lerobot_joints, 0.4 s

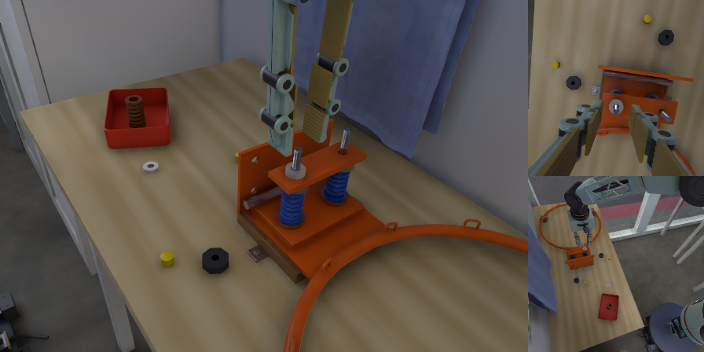R joints -46 50 76 0 54 46, 687 669 194, 0 0 -100, 1 100 0, 41. Torso joints 160. Camera 1007 358 465, -61 50 -62, 60 80 5
{"j1.pos": -45.5, "j2.pos": 50.1, "j3.pos": 75.6, "j4.pos": 0.1, "j5.pos": 54.0, "j6.pos": 45.8, "grip.pos": 23, "t1.pos": 160.1}

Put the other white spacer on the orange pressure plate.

{"j1.pos": -47.4, "j2.pos": 46.3, "j3.pos": 85.9, "j4.pos": 0.1, "j5.pos": 47.8, "j6.pos": 47.7, "grip.pos": 23, "t1.pos": 160.0}
